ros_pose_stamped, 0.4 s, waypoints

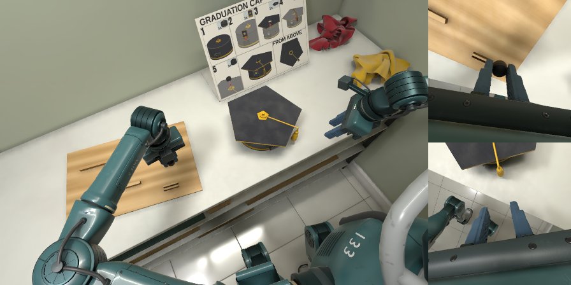R 394 -124 163, 25 25 -94, 72 -70 0, 34. L 468 339 109, -1 1 -100, 25 -97 -1, 22. Base. Camera 139 246 754, 47 -7 -88, -28 -96 -7
right_pose: {position: {x: 0.3940, y: -0.1244, z: 0.1633}, orientation: {x: -0.907, y: -0.383, z: -0.164, w: 0.067}}
right_gripper: {position: 0.0337}
left_pose: {position: {x: 0.4683, y: 0.3387, z: 0.1088}, orientation: {x: -0.992, y: -0.124, z: 0.002, w: 0.005}}
left_gripper: {position: 0.0224}
base: {forward: 0.0000, left: 0.0000, turn_left: 0.000}

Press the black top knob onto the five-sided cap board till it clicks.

right_pose: {position: {x: 0.3941, y: -0.1247, z: 0.1632}, orientation: {x: -0.907, y: -0.383, z: -0.164, w: 0.067}}
left_pose: {position: {x: 0.5046, y: 0.1866, z: 0.1383}, orientation: {x: -0.992, y: -0.128, z: -0.001, w: 0.009}}
left_gripper: {position: 0.0121}
base: {forward: -0.0001, left: 0.0001, turn_left: 0.000}
